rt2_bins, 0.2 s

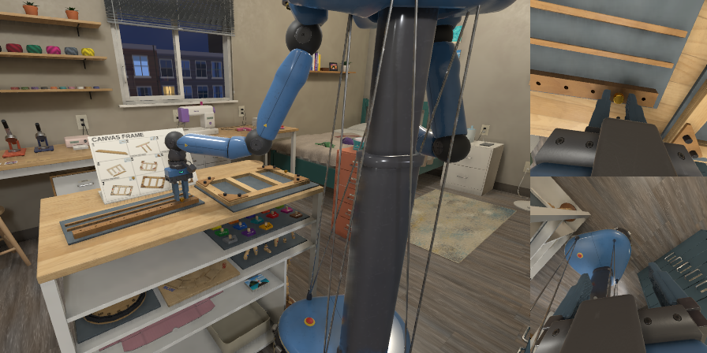R 235 -205 115, 0 0 -100, 0 -100 0, 94. L 210 664 49, 0 0 -100, 56 -83 0, 27. Base. Camera -859 449 472, 94 -11 -31, -12 -99 -1

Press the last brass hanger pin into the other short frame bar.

0 128 128 128 128 128 128 1 128 128 123 128 128 128 181 128 128 128
